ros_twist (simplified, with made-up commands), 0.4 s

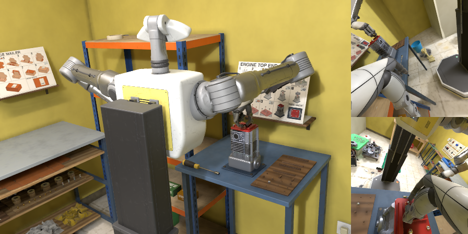R 555 -65 244, 4 -10 -99, -85 52 -8, 5, tips 17 35 122, 18 67 124, 7 47 80, -11 44 71. L 312 360 116, 0 0 -100, -30 95 0, 74, tips 9 10 133, 16 -112 134, 6 -47 81, -11 -43 72. Base. Camera -827 -788 817, 73 61 -31, 62 -78 -8

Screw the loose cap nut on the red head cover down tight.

right_twist: {linear: {x: -0.003, y: 0.000, z: -0.002}, angular: {x: -0.07, y: 0.22, z: 1.96}}
right_gripper: {position: 0.005}
right_thumb: {thumb_x: 0.000, thumb_y: 0.000, thumb_z: 0.000}
right_index: {index_x: 0.000, index_y: 0.000, index_z: 0.000}
right_middle: {middle_x: 0.000, middle_y: 0.000, middle_z: 0.000}
right_ring: {ring_x: 0.000, ring_y: 0.000, ring_z: 0.000}
left_twist: {linear: {x: 0.000, y: 0.000, z: 0.000}, angular: {x: 0.00, y: 0.00, z: 0.00}}
left_gripper: {position: 0.074}
left_thumb: {thumb_x: 0.000, thumb_y: 0.000, thumb_z: 0.000}
left_index: {index_x: 0.000, index_y: 0.000, index_z: 0.000}
left_middle: {middle_x: 0.000, middle_y: 0.000, middle_z: 0.000}
left_ring: {ring_x: 0.000, ring_y: 0.000, ring_z: 0.000}
cmd_vel: {linear: {x: 0.000, y: 0.000}, angular: {z: 0.000}}
